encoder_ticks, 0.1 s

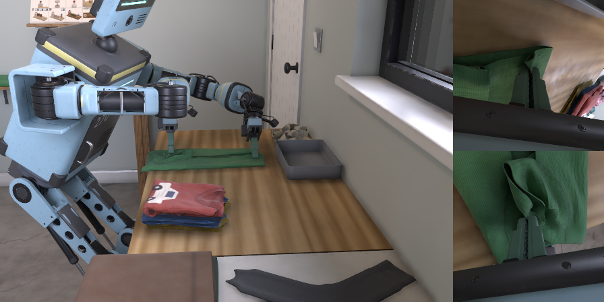R joints 119 -11 -99 104 -90 98 -80, 302 75 39, 6 -26 -96, 26 -93 27, 2. L joints 94 38 -70 86 -87 59 -126, 602 109 27, 16 -62 -76, 22 -73 64, 3. Torso joints 364. Base. Camera 810 -1329 602, -20 91 -36, 98 21 0
3398,1920,926,3229,1022,3158,1136,2,3123,2478,1256,3028,1055,2717,616,3,364,0,0,2048

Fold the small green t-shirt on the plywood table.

3398,1914,923,3222,1024,3161,1135,9,3123,2473,1255,3026,1053,2717,619,9,364,0,0,2048
